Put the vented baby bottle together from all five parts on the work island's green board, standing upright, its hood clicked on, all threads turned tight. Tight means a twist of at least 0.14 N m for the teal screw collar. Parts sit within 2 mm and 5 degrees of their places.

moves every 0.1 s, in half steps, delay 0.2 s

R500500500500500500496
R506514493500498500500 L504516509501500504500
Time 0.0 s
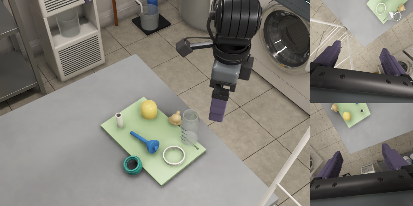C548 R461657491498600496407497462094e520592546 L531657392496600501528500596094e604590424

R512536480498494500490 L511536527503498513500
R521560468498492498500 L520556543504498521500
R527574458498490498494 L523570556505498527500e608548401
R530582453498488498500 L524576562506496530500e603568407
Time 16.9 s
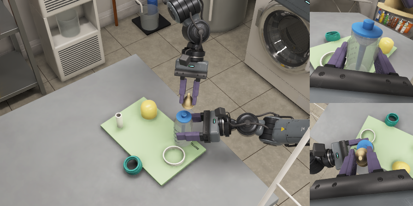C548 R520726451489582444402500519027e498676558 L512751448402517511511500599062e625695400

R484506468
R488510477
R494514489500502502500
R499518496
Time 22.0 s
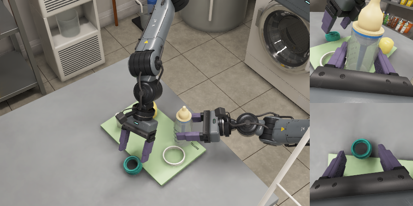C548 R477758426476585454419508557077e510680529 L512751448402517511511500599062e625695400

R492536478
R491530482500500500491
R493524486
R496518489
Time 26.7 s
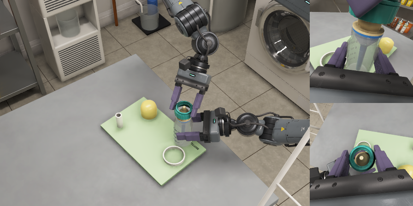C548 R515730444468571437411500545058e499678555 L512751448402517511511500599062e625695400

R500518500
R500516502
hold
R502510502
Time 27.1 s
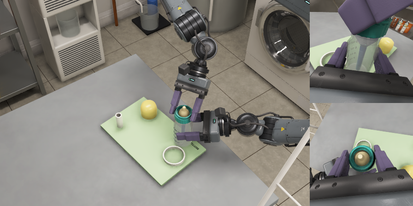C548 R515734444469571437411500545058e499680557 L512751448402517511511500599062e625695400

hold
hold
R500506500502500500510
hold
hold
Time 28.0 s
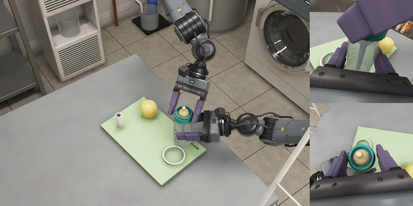C548 R515736444469571437411500545068e500681557 L512751448402517510511500599062e625695400

R502494502518500491500
R501496504527500487500
R501500504532500484500
R503504505532500484500e509466436
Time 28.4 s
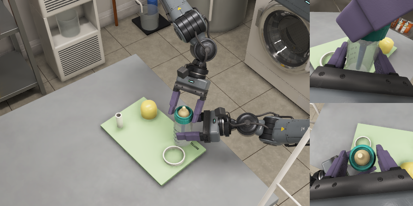C548 R515735445472578443410500545068e500680553 L512751448402517511511500599062e625695400

R503504505531500486500e506452438
R501504504531500486500e508446440
R501502504531500486500e512446443
R501502506531500486500e518452440
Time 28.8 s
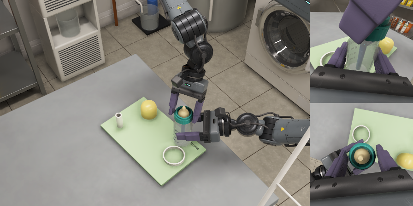C548 R516736446482591464410500544068e501673540 L512751448402517510511500599062e625695400

R503504505532500484500e524458442
R503504505532500484500e528454442
R503504507531500486500e535454440
R503502505524476491500e532440451
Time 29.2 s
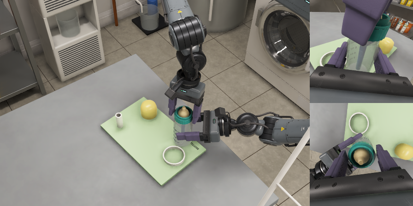C548 R516737447494599487410500544068e505662527 L512751448402517511511500599062e624694400

R502498498511432498500e518422471 Le502500500
R498498500502402500500e513414486
R500500502500392500500e515432489
R500500502500418500500
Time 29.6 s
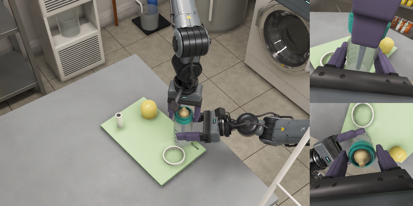C548 R517737447499600500401499511068e511649517 L512751448402517511511500599062e625695400

R500500500500462498500
hold
hold
R500500500500500500460
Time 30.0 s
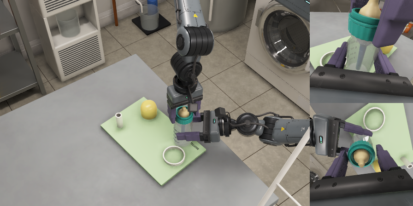C548 R517737447500600501407500464068e513639515 L512751448402517511511500599062e625695400

R500500500500500500460
R500500500500500500460
hold
R500500502500500500460
R500500502500500500490
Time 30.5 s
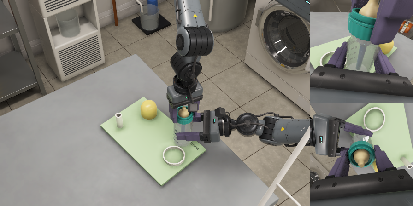C548 R517737447500600501407500463058e513639515 L512751448402517511511500599062e625695400

R500500500500500500490
R500500500500500500490
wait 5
R500502500500546500500
R500502500500590500500
R500502500500602500500e495520503
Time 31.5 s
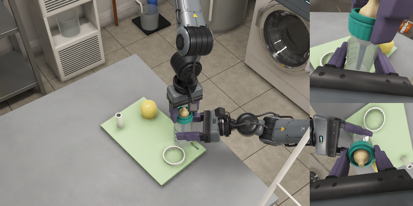C548 R517737447500600500407500463057e513639515 L512751448402517511511501599062e625695400

R500504500500604500500e498508502
R502504500500604500500e500500500
R502504500500604500500e500502500
R502504500500604500500e500502500
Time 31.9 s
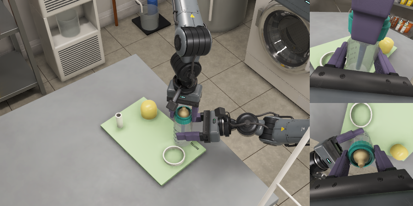C548 R516737447500600500407500537057e512643516 L512751448402518511511500599062e625695400

R502502500500604500500e502494498
R502502500500604500500e500500500
R502502500500604500500e500500500
R502502500500604498500e500502500
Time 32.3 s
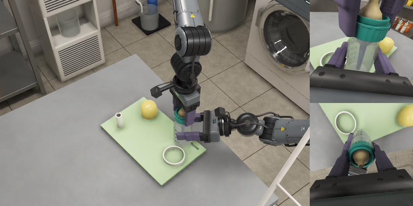C548 R516737447500600500462500593057e512642516 L512751448402517511511501599062e625695400

R502502500500604498500e498504502
R502502500500604500500e500498500
R502502500500604500500e500500500
R500502498500602498500e498502502
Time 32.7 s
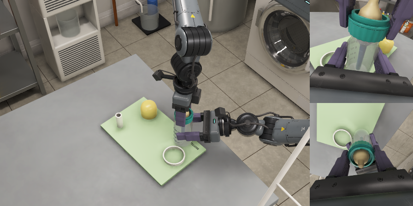C548 R517738448500600500541500591057e512643516 L512751448402517511511501599062e625695400

R500502498500604498500e498504502
R502502500500604500500e498506502
R502502500500604500500e500500500
R500502500498604500500e497500504
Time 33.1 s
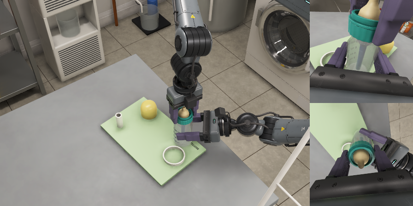C548 R516738447500600501594500534057e512643516 L512751448402518510511500599062e625695400

R500502498498604500500e497498504
R500502500500604500500
R500502500500596500510
R500502500498558500509e493512507
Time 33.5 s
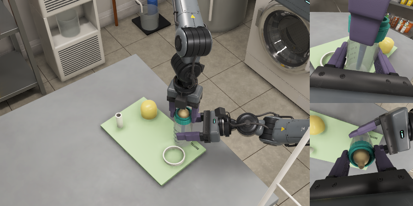C548 R517738448500600500590500456057e512643516 L512751448402518510511501599062e625695400

R500502500498520500500
hold
hold
hold
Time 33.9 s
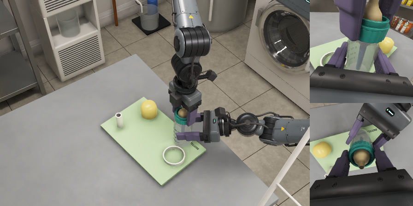C548 R517738448500600500560500420061e511645516 L512751448402517511511501599062e625694400

R500498500500492500500
R500500500500454500500
R500500500500412500500
R500498500500396500500e507470495
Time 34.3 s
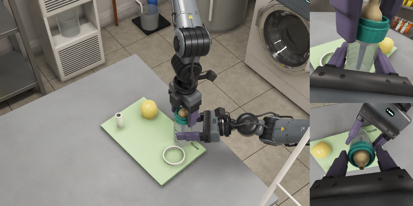C548 R517738448500600500562500421066e511645517 L512751448402517511511500599062e625694400

R500500498500392500500
R500500498500392500500
R500500500500392500500e514468491
R500500502500394500500
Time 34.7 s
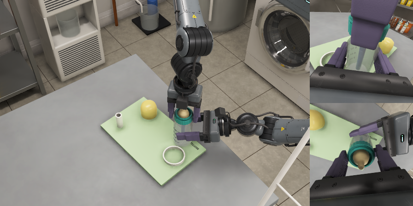C548 R517738447500600500599500484066e513640515 L512751448402517511511500599062e625695400

R500498500500394500500
R500498500500394500500e516470491
R500500500500392500500e514476493
R500500500500392500500e505492497
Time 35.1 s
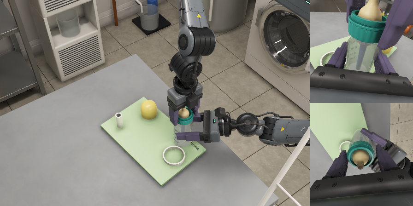C548 R517738447500600500578500562066e516633514 L512751448402517511511500599062e625695400

R498500500500394500500e500500500
R498500500500394500500e500498502
R500500500500394500500e500500500
R502500500500392500500e500500500
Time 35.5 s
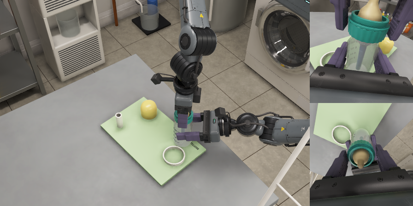C548 R517738447500600500506500600066e517630513 L512751448402517511511500599062e625695400

R500500500500392500500e500500500
R500500500500392500500e502494500
R500500500500394500500e500498500
R500500500500394500500e498502502
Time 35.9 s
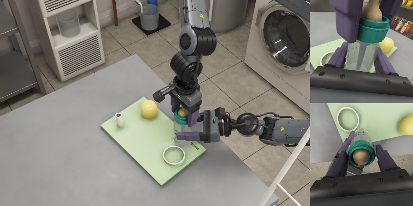C548 R517738448500600500430500571066e518630513 L512751448402517511511500599062e625695400

R500500500500392500500e498504502
R500500500500392500500e500500500
R500500500500394500500e500500500
R500500500500394500500e500500500
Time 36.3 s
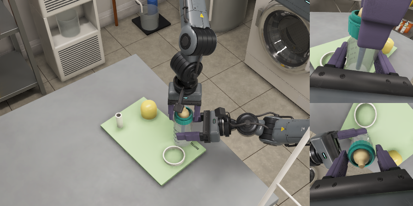C548 R517738447500600500400500497066e517630513 L512751448402517511511500599062e625695400

R500500500500400498500e502498498
R500500500500438498500
R500500500500480500500
hold
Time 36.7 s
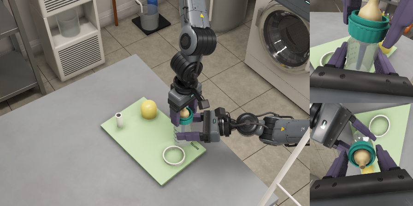C548 R517738448500600500433500425066e518630513 L512751448402517511511500599062e625695400

hold
R500500500500500500460
R500500500500500500460
R500500500500500500460
R500500500500500500460
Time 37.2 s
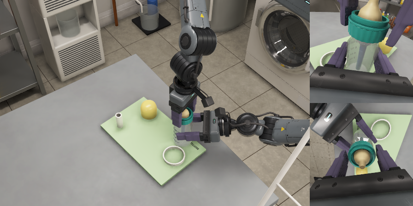C548 R517738448500600500440500420066e518629513 L512751448402517511511500599062e625695400

R500500500500500500490
R500500500500500500490
R500500500500526500490
R500500500500570500500
R500500500500598500500
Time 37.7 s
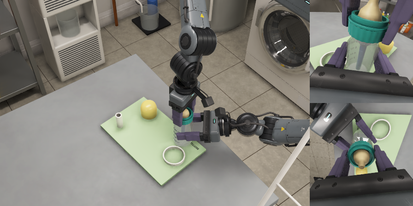C548 R517738447500600500438500421058e518629513 L512751448402517511511500599062e625695400

R500500500500606500500
R500500500500608500500
R500500500500608500500
R500500500500608498500
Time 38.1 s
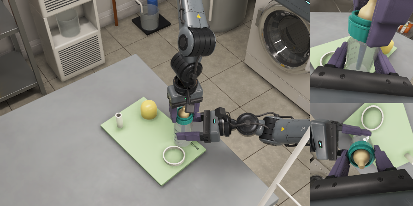C548 R517738447499600500401499484058e515635514 L512751448402517511511500599062e625695400

R500500500500606498500
R500500500500606500500e493522505
R500500500500608500500e498508502
R500500500500606500500e500498500
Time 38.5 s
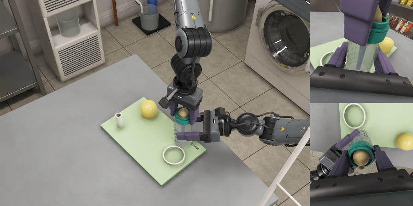C548 R517738447500600500422500562058e512642516 L512751448402518511511500599062e625695400

R502500500500608500500e500502500
R502500500498608500500e497502504
R500500500498606500500e497496504
R500500498500606500500e498500502
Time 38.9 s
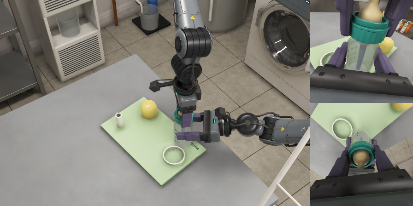C548 R517738447499600501483499599058e512644516 L512751448402517511511501599062e625695400

R500500498500608500500e498500502
R502500500498608500500e497500504
R500500500498606500500e497502504
R500500498498606500500e497500504
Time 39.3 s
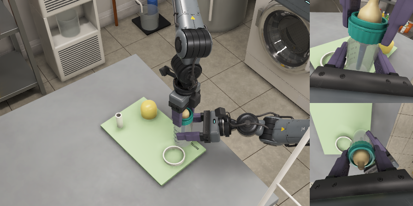C548 R517739447500600501569500572058e512644516 L512751448402517511511501599062e625695400

R500500498498608500500e500494502
R500500498500608500500e498500502
R500500500500608500500e498500502
R500500500500606500500e498504502
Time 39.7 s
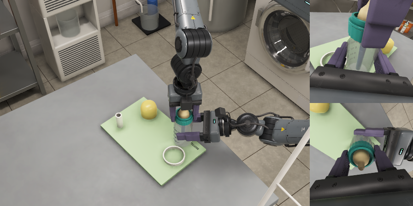C548 R517739447500600500600500497058e512643516 L512751448402517511511501599062e625695399

R500500500500606500500
R500500500498584500510
R500500500498538500508
R498500498500508500500
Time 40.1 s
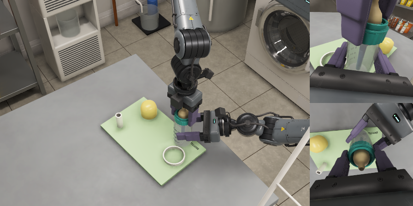C548 R517739448500600501567500426058e512646516 L512751448402517511511500599062e625695400

hold
hold
hold
hold
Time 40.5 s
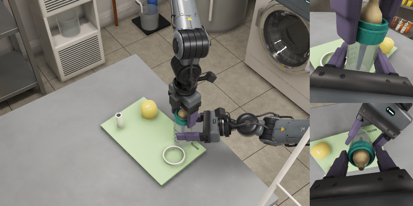C548 R517739447500600500560500420066e512647516 L512751448402517511511500599062e625695400

hold
R500500500500454500500
R500500502500408500500e505472497
R502500500500396500500
R500500500500396500500
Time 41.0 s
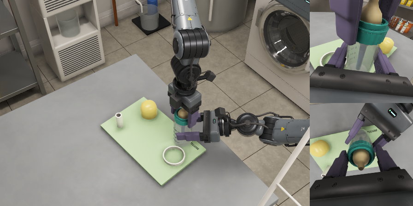C548 R516739447500600500571500430066e512646516 L512751448402517511511500599062e625695400

R500498500500394500500e509468494
R500500500500394500500
R500500500500394500500
R500500500500394500500e514468493
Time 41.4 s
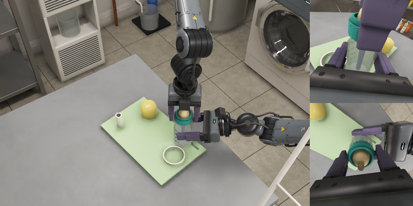C548 R517739447500600500600500504066e513639515 L512751448402517511511500599062e625695400

R500500500500394500500
R500500500500394500500
R500500500500394500500e507490495
R500498500500394500500e500498500
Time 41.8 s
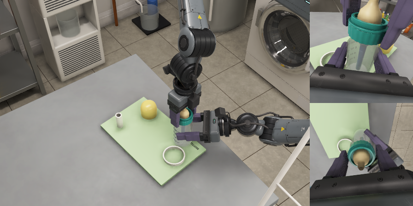C548 R517739447500600500565500576066e516633513 L512751448402517511511500599062e625695400

R500500500500394500500e497500504
R498500500500394500500e500500500
R500500500500394500500e500500500
R500498500500394500500e502496498
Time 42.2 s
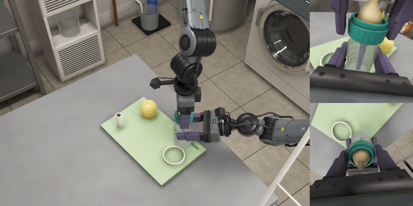C548 R517739447500600500488500599066e517631513 L512751448402517511511500599062e625695400

R500500500500394500500e500500500
R500500500500394500500e500500500
R500500500500396500500e500500500
R500500500500394500500e500500500
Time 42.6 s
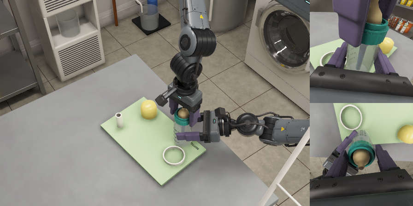C548 R517739447500600500419500558066e517631513 L512751448402517511511500599062e625695400

R500500500500394500500e498502502
R500500500500402500500e498504502
R500500500500438498500
hold
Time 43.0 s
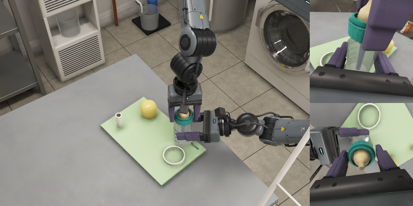C548 R517739447499600500402499481066e517631513 L512751448402517511511500599062e625695400

R498500500500498500500
R500500500500500500497
hold
hold
